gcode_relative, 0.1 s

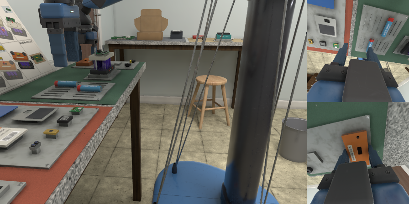R 560 -185 820, 0 1 -100, 100 1 0, 58. L 423 273 906, 0 0 -100, 1 -100 0, 58. Base. Camera 156 806 1001, 10 -93 -35, -99 -11 0

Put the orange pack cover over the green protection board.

T1 G91 G1 X0.0 Y0.0 Z7.0 A0.0 B0.0 C0.0 S51.8
